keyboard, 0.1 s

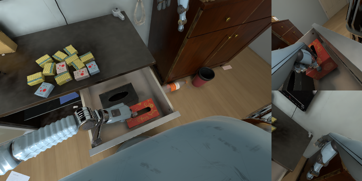R 123 232 400, 0 100 0, -39 0 92, 108, tips 16 23 126, 25 155 127, 7 155 127, -11 156 122, -28 156 103. L -45 609 117, -5 100 -3, -92 -6 -38, 3, tips 17 -69 126, 16 -109 128, 7 -69 78, -10 -65 58, -22 -62 51. Camera 1088, 0 91 43, 100 0 0

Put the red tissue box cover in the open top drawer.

L> f4 x3
